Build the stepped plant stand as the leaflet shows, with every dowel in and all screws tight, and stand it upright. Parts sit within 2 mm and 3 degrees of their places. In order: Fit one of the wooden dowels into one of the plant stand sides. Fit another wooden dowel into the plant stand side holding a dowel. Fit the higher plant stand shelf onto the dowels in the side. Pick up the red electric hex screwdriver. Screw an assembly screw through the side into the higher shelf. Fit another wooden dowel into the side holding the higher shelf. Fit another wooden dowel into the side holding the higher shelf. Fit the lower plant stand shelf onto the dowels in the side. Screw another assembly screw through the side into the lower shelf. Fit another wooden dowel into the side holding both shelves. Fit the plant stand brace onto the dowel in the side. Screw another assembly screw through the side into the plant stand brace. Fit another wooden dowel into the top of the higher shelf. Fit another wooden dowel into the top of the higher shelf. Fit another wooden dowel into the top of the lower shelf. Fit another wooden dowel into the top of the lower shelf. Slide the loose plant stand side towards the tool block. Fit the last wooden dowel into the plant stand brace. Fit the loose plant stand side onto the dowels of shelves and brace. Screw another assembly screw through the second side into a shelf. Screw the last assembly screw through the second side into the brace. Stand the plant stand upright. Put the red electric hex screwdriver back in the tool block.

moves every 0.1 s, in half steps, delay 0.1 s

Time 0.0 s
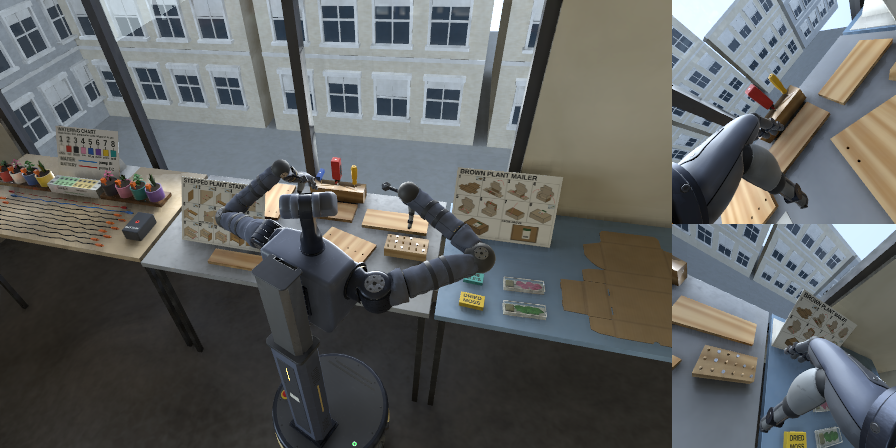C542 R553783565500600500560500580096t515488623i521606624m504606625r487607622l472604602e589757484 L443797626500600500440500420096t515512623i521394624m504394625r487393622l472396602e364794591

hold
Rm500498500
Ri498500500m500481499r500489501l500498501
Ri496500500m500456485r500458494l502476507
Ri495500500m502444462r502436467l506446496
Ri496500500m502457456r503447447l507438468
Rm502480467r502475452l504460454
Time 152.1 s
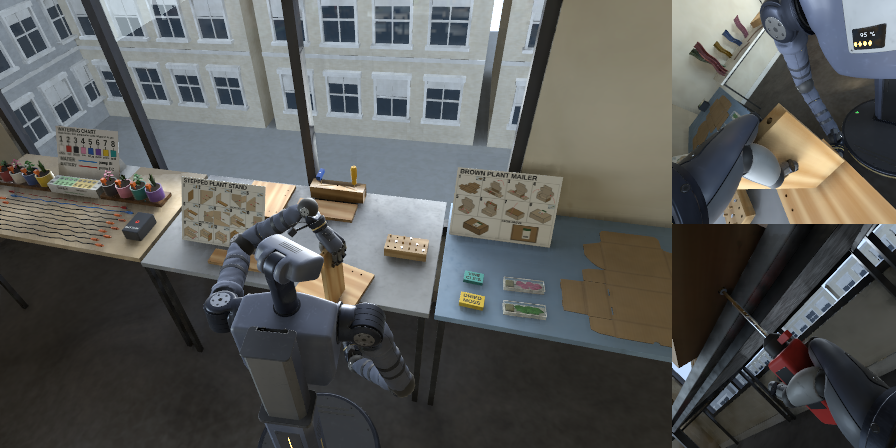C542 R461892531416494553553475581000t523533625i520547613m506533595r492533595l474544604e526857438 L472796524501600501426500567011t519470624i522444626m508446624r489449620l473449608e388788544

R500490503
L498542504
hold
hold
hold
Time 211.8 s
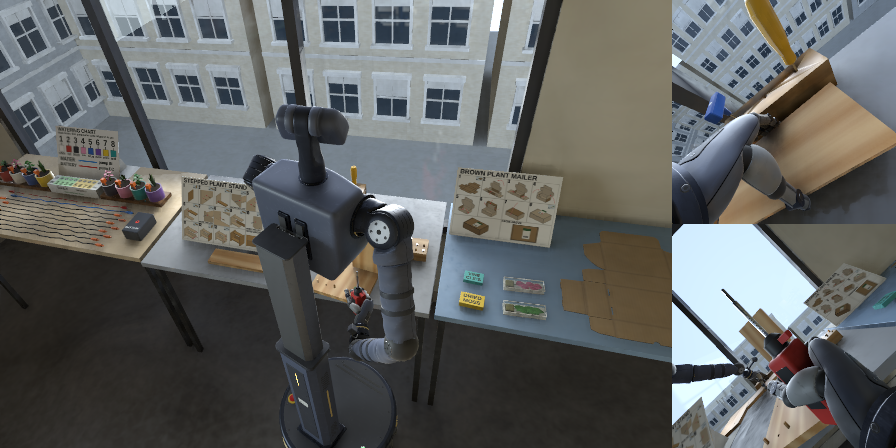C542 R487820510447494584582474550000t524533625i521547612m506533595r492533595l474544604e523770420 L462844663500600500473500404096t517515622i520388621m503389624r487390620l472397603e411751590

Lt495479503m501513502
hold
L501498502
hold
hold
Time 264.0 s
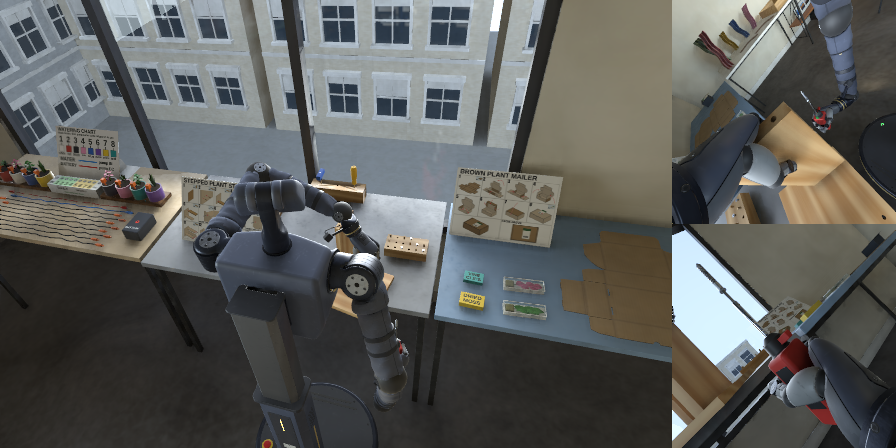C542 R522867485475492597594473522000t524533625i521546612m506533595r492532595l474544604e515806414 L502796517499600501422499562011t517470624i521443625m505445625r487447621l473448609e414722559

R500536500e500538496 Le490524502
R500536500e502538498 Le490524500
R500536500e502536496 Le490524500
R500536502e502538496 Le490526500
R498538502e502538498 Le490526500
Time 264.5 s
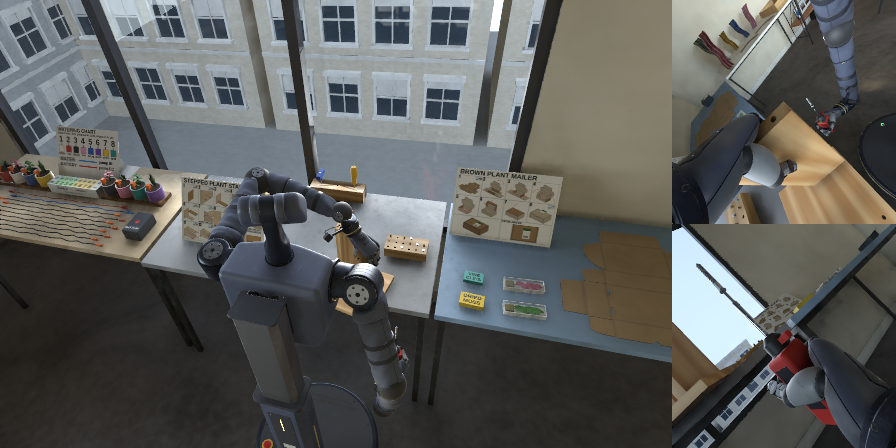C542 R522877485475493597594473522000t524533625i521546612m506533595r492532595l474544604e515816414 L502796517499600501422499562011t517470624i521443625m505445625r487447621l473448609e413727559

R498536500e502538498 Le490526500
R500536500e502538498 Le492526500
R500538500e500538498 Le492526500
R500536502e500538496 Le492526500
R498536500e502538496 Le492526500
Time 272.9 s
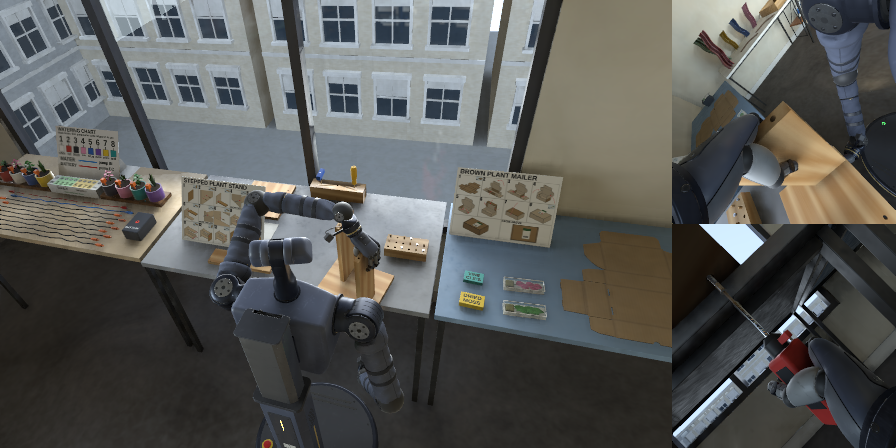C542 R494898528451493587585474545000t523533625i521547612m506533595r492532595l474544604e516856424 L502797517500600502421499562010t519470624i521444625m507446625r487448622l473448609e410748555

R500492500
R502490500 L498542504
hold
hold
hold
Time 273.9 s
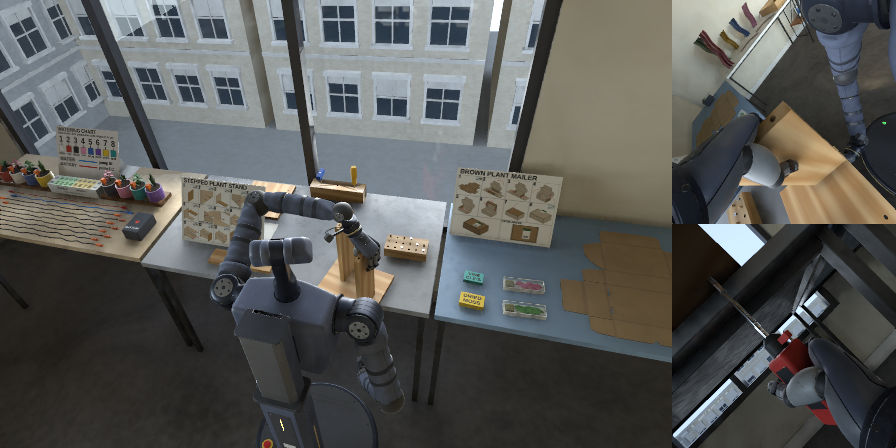C542 R494898528452493587585474545000t523533625i521547613m506533595r492532595l474544604e516856424 L502797517500600502421499562010t519470624i521444625m507446625r487448622l473448609e409748555

R502492500
R502492500
hold
hold
R500492500
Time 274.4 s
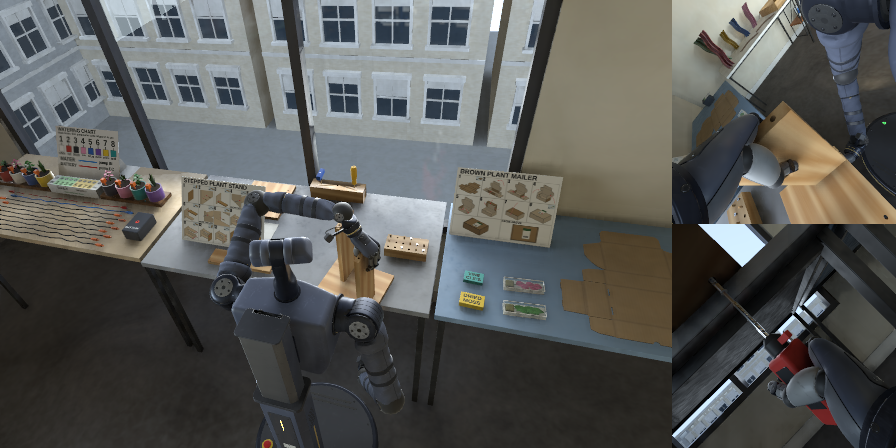C542 R494897528452493587585474545000t523533625i521547613m506533595r492532595l474544604e516856423 L502797517500600502421499562010t519470624i521444625m507446625r487448622l473448609e409748555

hold
hold
L498544504
hold
R502494500
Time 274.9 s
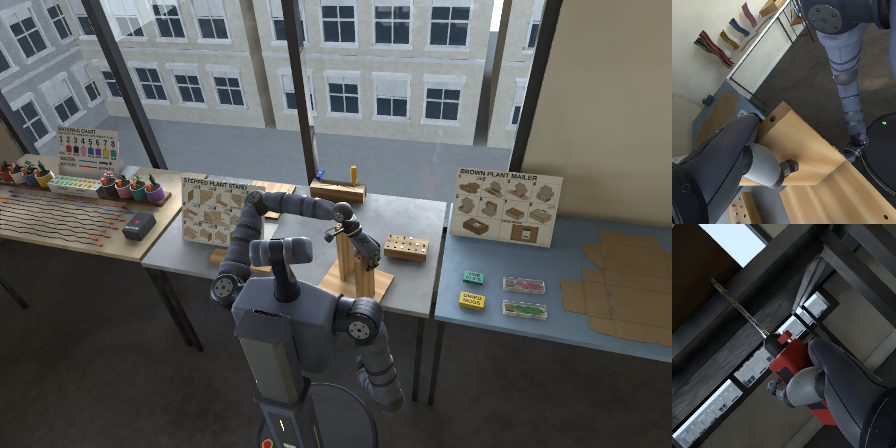C542 R494897528452493587586474545000t523533625i521547613m506533595r492532595l474544604e516856423 L502797517500600502421499562010t519470624i521444625m507446625r487448622l473448609e409747555

R502492500
hold
hold
R500492500
R500492500
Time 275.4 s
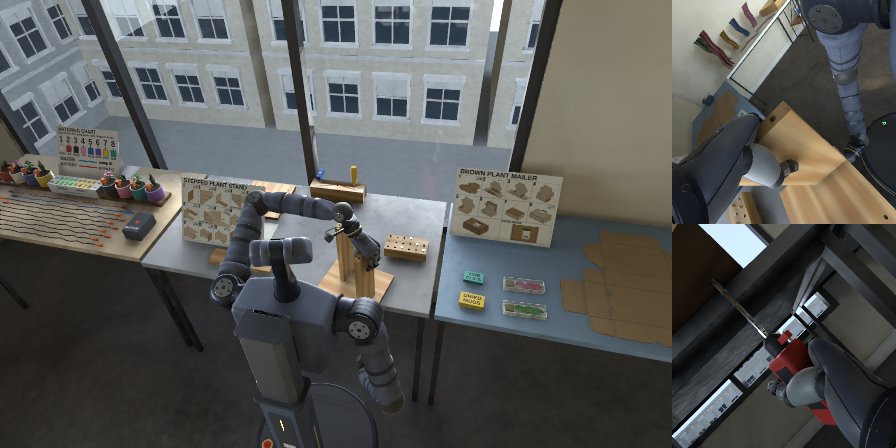C542 R494897528452493587586474545000t523533625i521547613m506533595r492532595l474544604e516855423 L502797517500600502421499562010t519470624i521444625m507446625r487448622l473448609e409747555

hold
R502492502
hold
R502492500
hold
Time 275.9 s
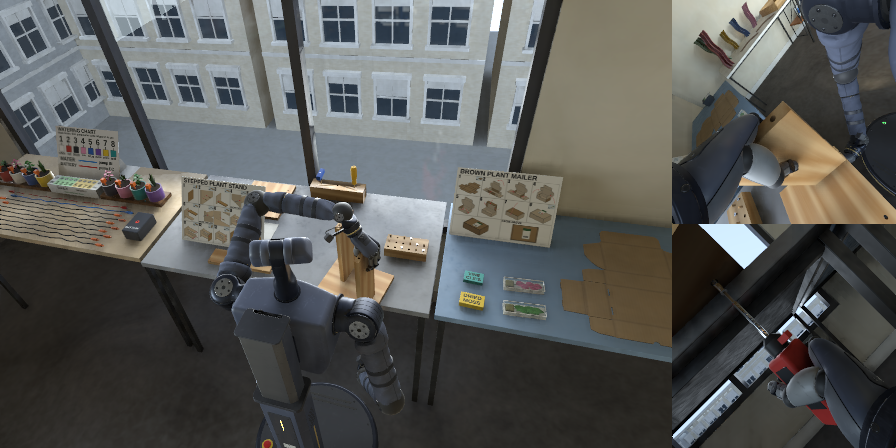C542 R494896528452493588586474545000t523533625i521547613m506533595r492532595l474544604e516855423 L502797517500600502421499562010t519470624i521444625m507446625r487448622l473448609e409747555

R500492500
hold
hold
R500492500
hold
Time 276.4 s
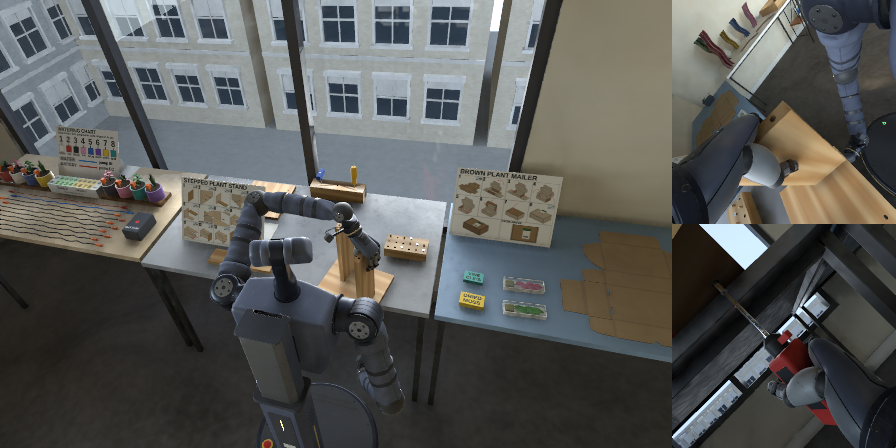C542 R494896528452493588586474544000t523533625i521547613m506533595r492532595l474544604e516855422 L502797517500600502421499562010t519470624i521444625m507446625r487448622l473448609e410747555

R502492502
hold
hold
R500492500
hold
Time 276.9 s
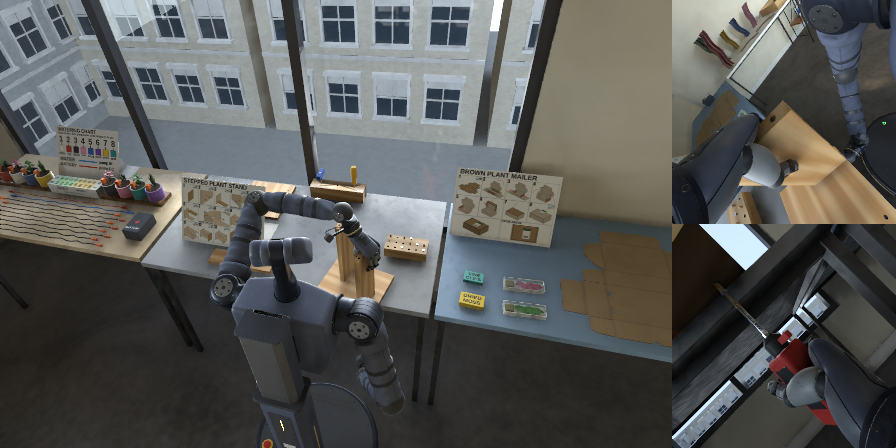C542 R494895528452493588586474544000t523533625i521547613m506533595r492532595l474544604e516855422 L502797517500600502421499562010t519470624i521444625m507446625r487448622l473448609e410747555

hold
hold
R502492500
hold
hold
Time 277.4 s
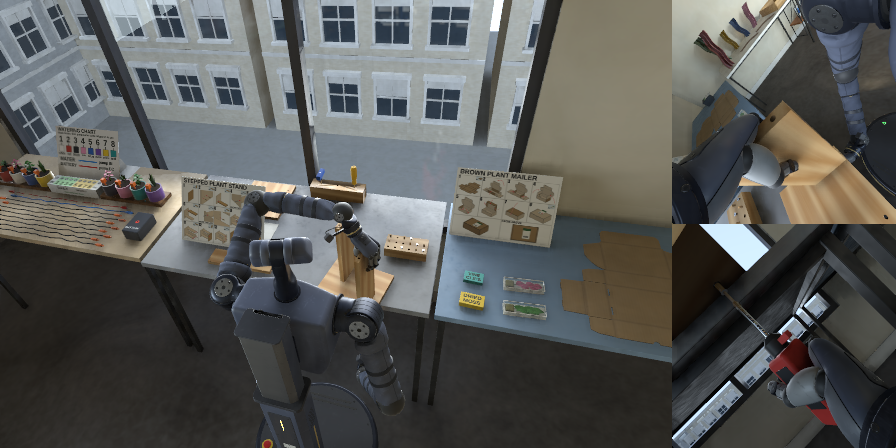C542 R494895528453493588586474544000t523533625i521547613m506533595r492532595l474544604e516855422 L502797517500600502421499562010t519470624i521444625m507446625r487448622l473448609e410747555

R500492500
hold
hold
hold
R502492500
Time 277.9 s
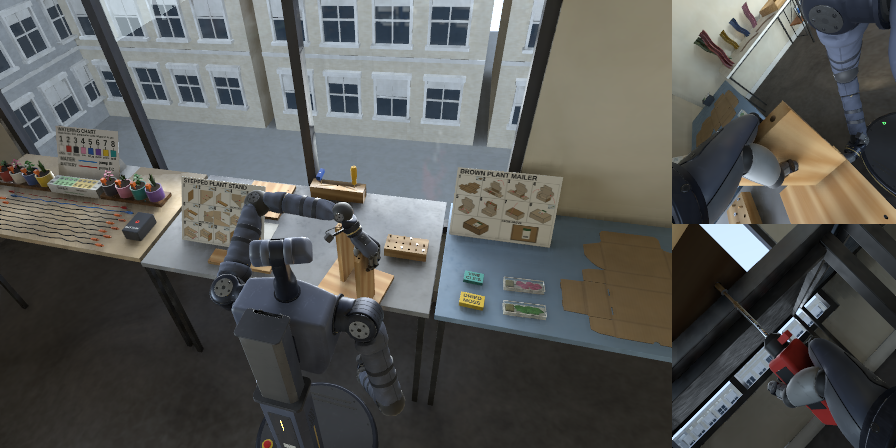C542 R494895528453493588586474544000t523533625i521547613m506533595r492532595l474544604e516855422 L502797517500600502421499562010t519470624i521444625m507446625r487448622l473448609e410747555

hold
hold
R500492502
hold
R500492500
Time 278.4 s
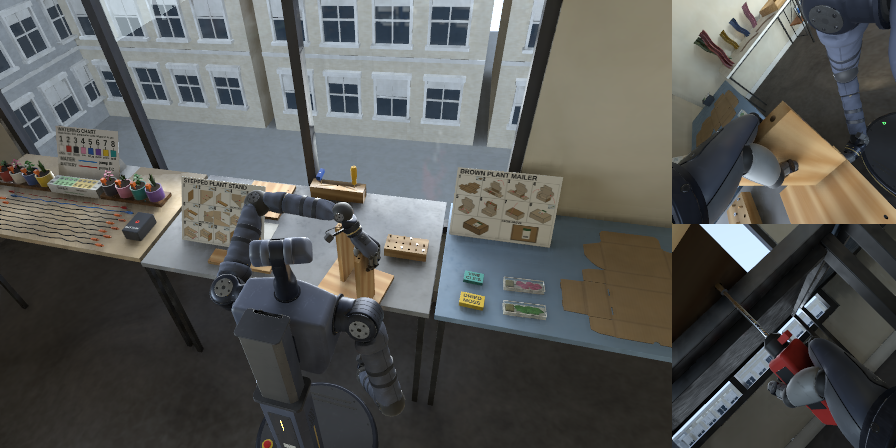C542 R494894528453493588586474544000t523533625i521547613m506533595r492532595l474544604e516855421 L503797517500600502421499562010t519470624i521444625m507446625r487448622l473448609e410747555

hold
hold
R502492500
hold
R500492502
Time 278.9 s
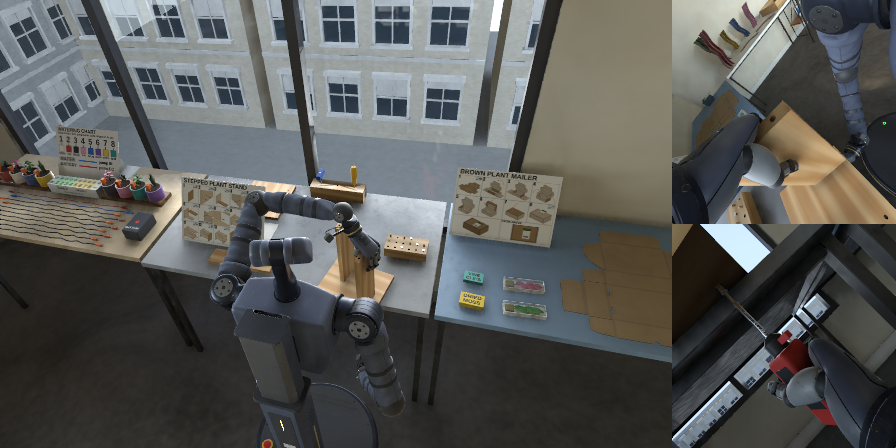C542 R495894528453493588586474544000t523533625i521547613m506533595r492532595l474544604e516855421 L503797517500600502421499562010t519470624i521444625m507446625r487448622l473448609e410747555

hold
R500492500
hold
hold
R502492502
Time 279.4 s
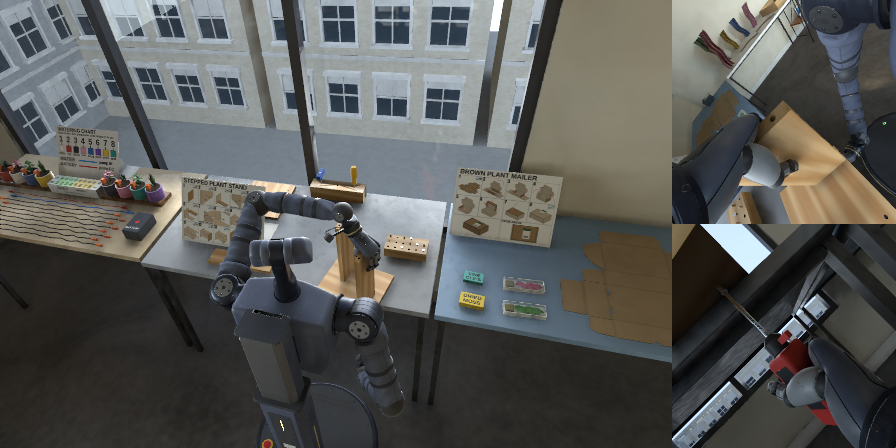C542 R494894528453493588586474544000t523533625i521547613m506533595r492532595l474543604e516855421 L503797517500600502421499562010t519470624i521444625m507446625r487448622l473448609e410747555

hold
hold
R500492500
hold
hold
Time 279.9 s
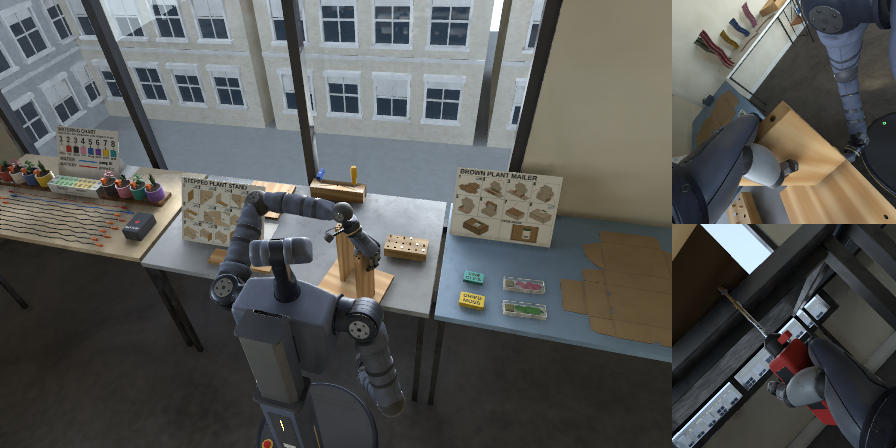C542 R495893528453493588586474544000t523533625i521547613m506533595r492532595l474543604e516855421 L503797517500600502421499562010t519470624i521444625m507446625r487448622l473448609e410747555

hold
hold
R500492502
hold
hold
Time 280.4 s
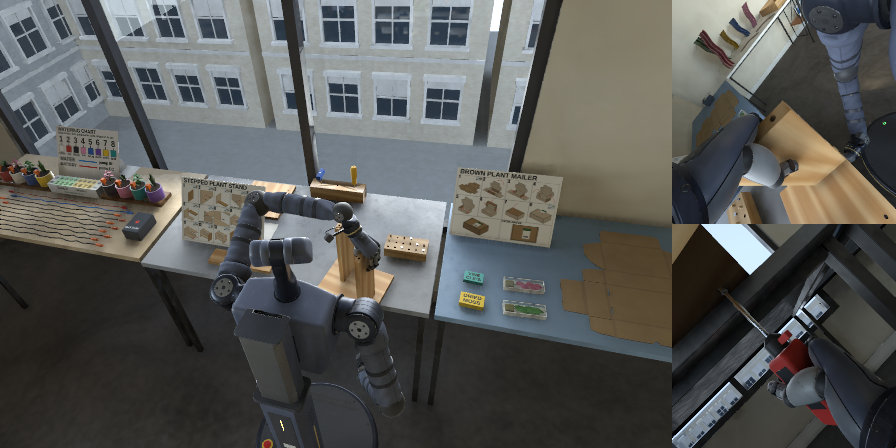C542 R494893528453493588586474544000t523533625i521547613m506533595r492532595l474543604e516855421 L503797517500600502421499562010t519470624i521444625m507446625r487448622l473448609e410747555

R500492500
R500492500
hold
hold
R500492502
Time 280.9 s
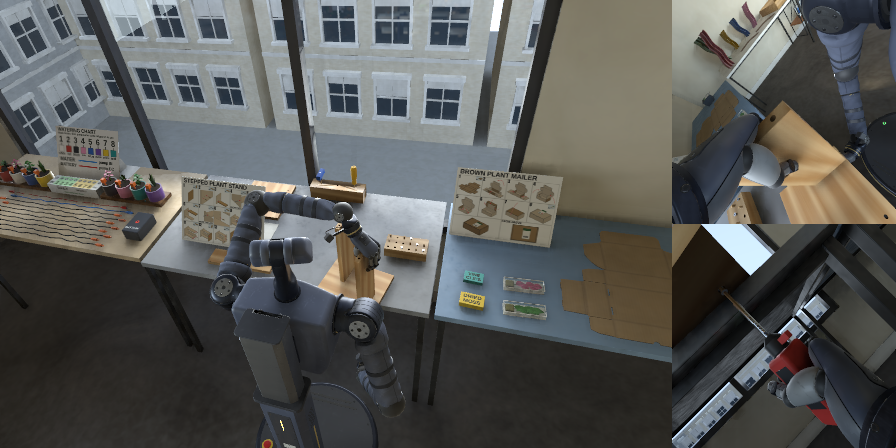C542 R495893528453493588586474543000t523533625i521547613m506533595r492532595l474543604e516855420 L503797517499600502421499562010t519470624i521444625m507446625r487449622l473448609e410747555

hold
R500492500
hold
hold
R500492502
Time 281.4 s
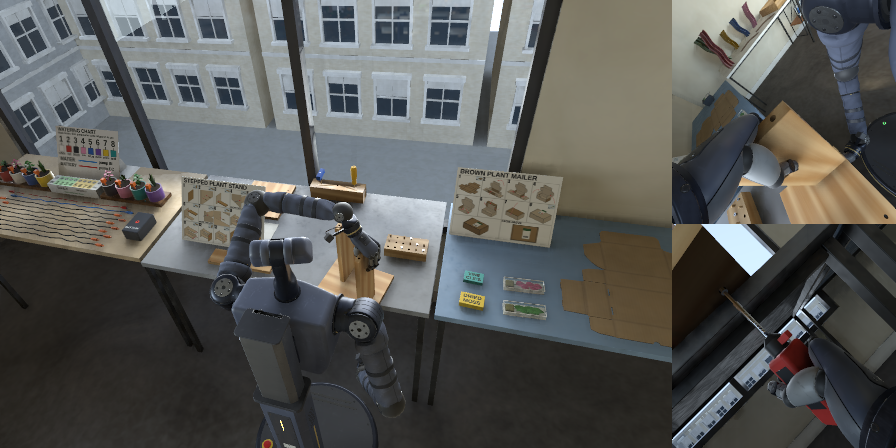C542 R495893528454493588586474543000t523533625i521547613m506533595r492532595l474543604e516854420 L503797517499600502421499562010t519470624i521444625m507446625r487449622l473448609e410747555

hold
hold
R500492500
hold
hold
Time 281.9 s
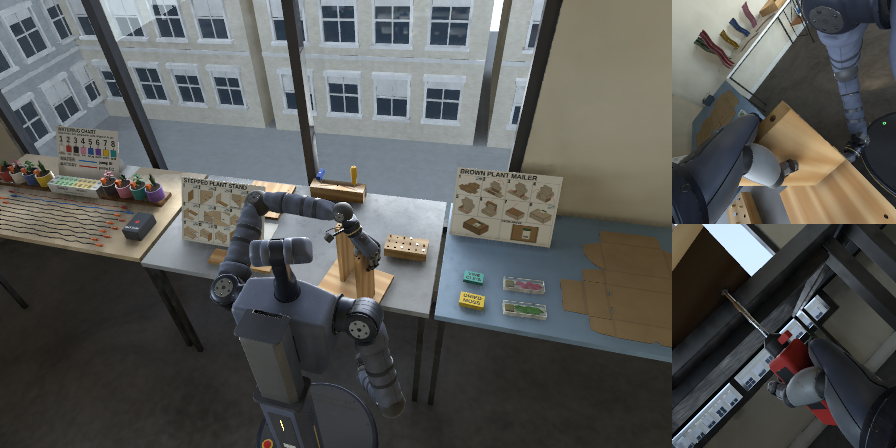C542 R495892528454493588586474543000t523533625i521547613m506533595r492532595l474543604e516854420 L503797517499600502421499562010t519470624i521444625m507446625r487449622l473448609e410747555

hold
hold
hold
hold
R500494500
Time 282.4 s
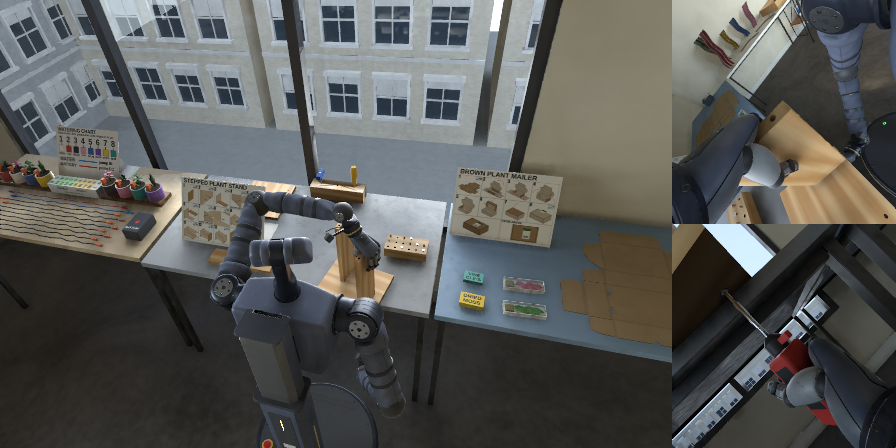C542 R495892528454493588586474543000t524533625i521547613m506533595r492532595l474543604e516854420 L503797517499600502421499561010t519470624i521444625m507446625r487449622l473448609e410747555

R500492500
hold
hold
R500492502
hold
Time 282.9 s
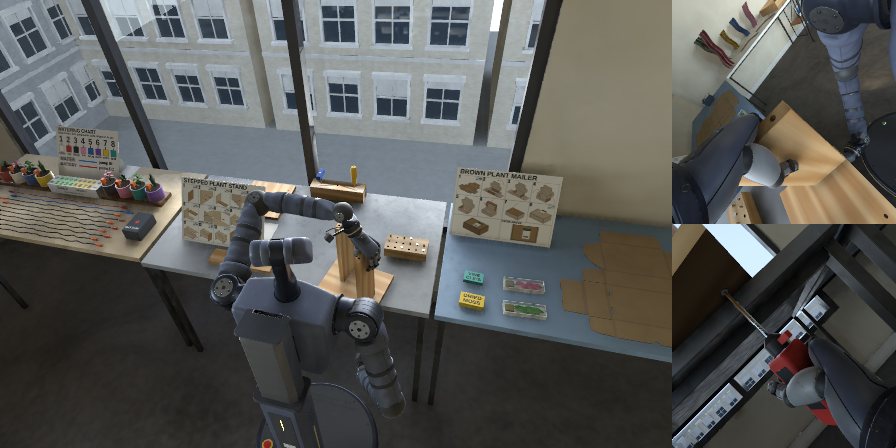C542 R495892528454493588586474543000t523533625i521547613m506533595r492532595l474543604e516854420 L503797517499600502421499561010t519470624i521444625m507446625r487449622l473448609e410747555

R500490500
hold
hold
hold
hold
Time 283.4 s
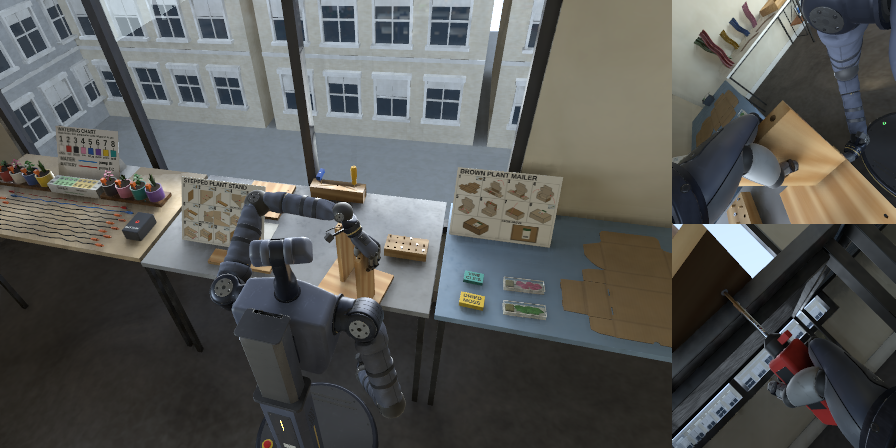C542 R495892528454493588586474543000t523533625i521547613m506533595r492532595l473543604e516854419 L503797517499600502421499561010t520470624i521444625m507446625r487449622l473448609e410747555

hold
hold
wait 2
R498490502
hold
hold
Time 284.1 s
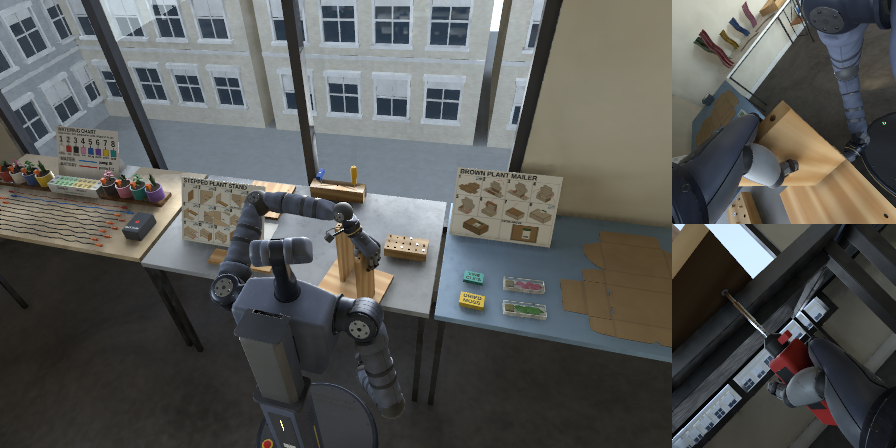C542 R495892528455493589587474542000t523533625i521547613m505533595r492532595l473543604e516854419 L503797517499600502421498561010t520470624i521444625m507446625r487449622l473448609e410747555

R500488502
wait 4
R498496502
R498504502 L496542504
R498514500 L496538504
R500524498 L496532504m498514492r501503498l499499500
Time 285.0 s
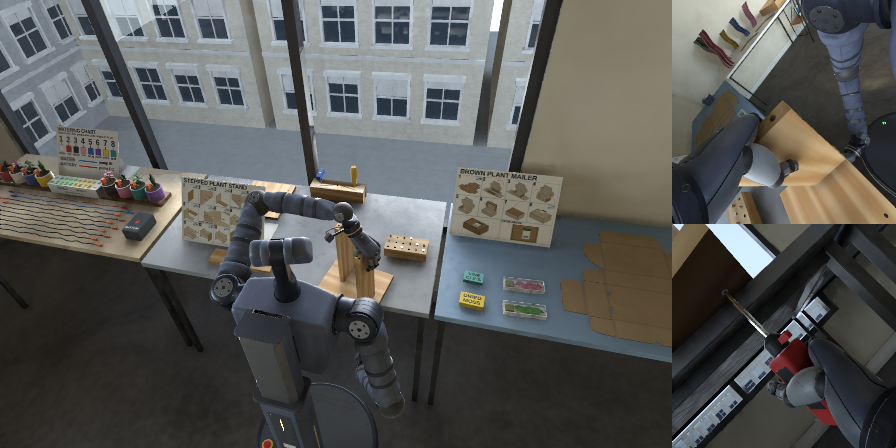C542 R495892528455492589587473542000t524533625i521547613m506533595r492532595l474543604e516855421 L503797517499600502421498561010t520470624i521444625m507446625r487449622l473448609e410747555

R500540496 L498524506
R498554496 L498518506
R500528502 L498512504r501507497
R500508502 L496506504
R500502500
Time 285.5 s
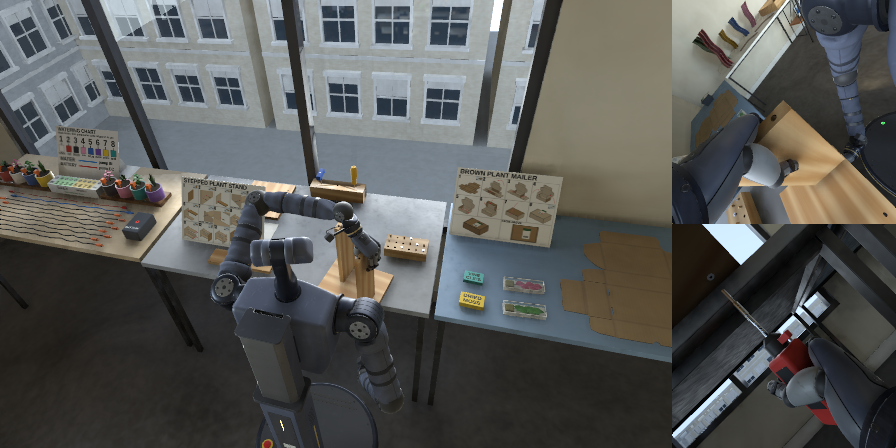C542 R495899528452493587585473545000t524533625i521547613m506533595r492532595l474544604e515856424 L503797517499600502421498562011t520470624i521443625m509445625r488449622l472448609e410747555

hold
Lr501505497
hold
hold
Li498529484r501507497
hold
R498502502
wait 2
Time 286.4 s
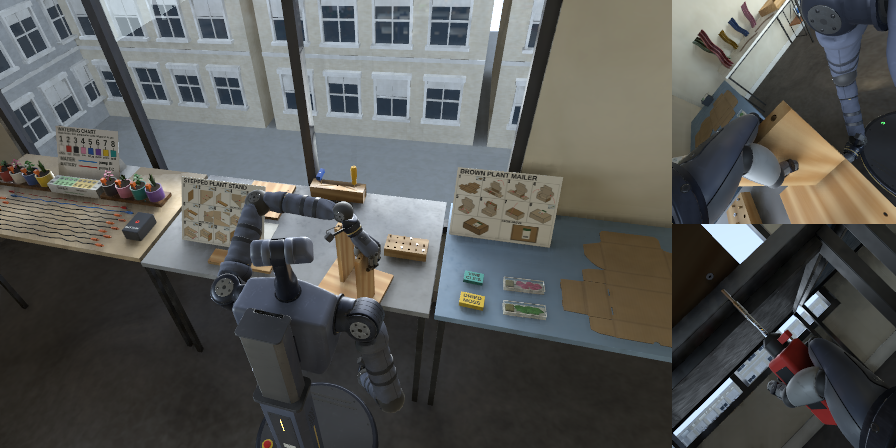C542 R494899528451493587585473546000t524533625i521547613m506533595r492532595l474544604e516856425 L503797517499600502421498562011t520470624i521443625m509445625r488449622l472448609e409747555

hold
L498500504498502500500
L496496504498506500500
R500500500 L498494504498508498500
L498494504498510498500r500505497
L498496502498510498500
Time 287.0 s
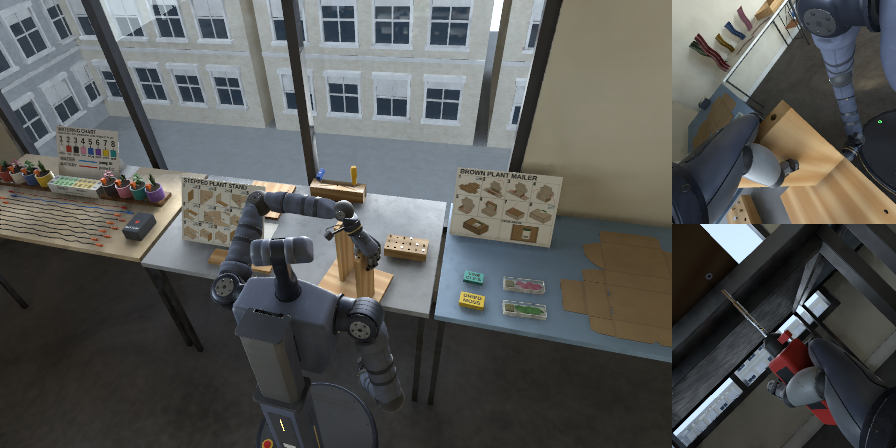C542 R494899528451493587585473546000t524533625i521547613m506533595r492532595l474544604e516856425 L502796518499600502425498566011t521470624i521443625m509445625r488450621l472448609e410749555

L498498500498510500500r500503499
L500498502498510500500
L500496504498512498500
L500496504498512498500i498530483r500498500
L498498502498510498500r500497501
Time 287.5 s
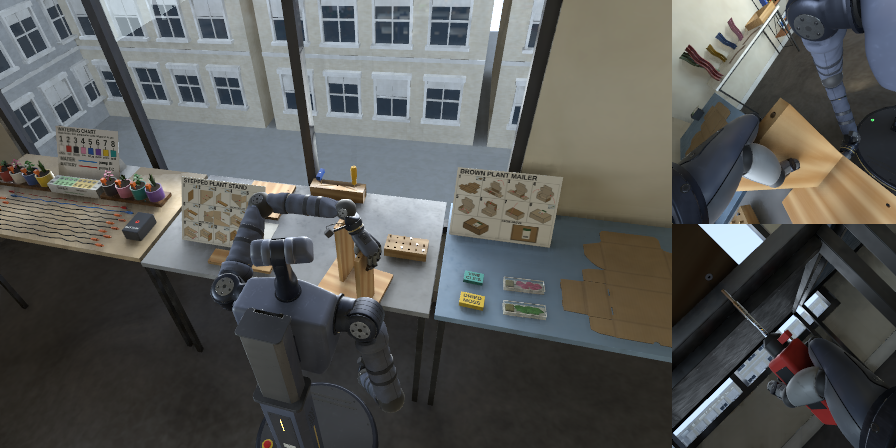C542 R494899528451493587585473546000t524533625i521547613m506533595r492532595l474544604e516856425 L502796518499600502432498573010t523469624i521442625m509446625r488452621l472448609e412751556

L498498502498510498500m496513492r500499500
L498498502498510498500t500448465r501505498
L494502498498508498500
L490506496498506498500
L490506496i499531482m503510495r500498501
